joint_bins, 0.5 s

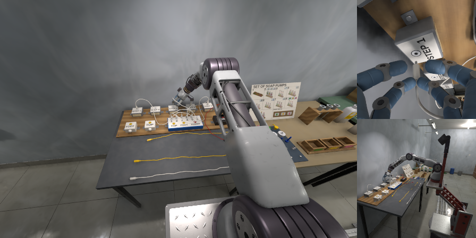R joints 0 70 57 -134 -48 -8, 1016 129 108, 23 53 -81, -92 39 -1, 22, tips 18 -19 131, 18 19 130, -18 8 146, -18 -9 146. Torso joints 517. Base. Head -6 45. Camera 231 182 692, 71 -7 -70, -10 -100 0

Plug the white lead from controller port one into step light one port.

128 132 124 127 127 130 45 128 128 128 128 128 128 128 128 128 128 128 128 128 128 128 128 128 128
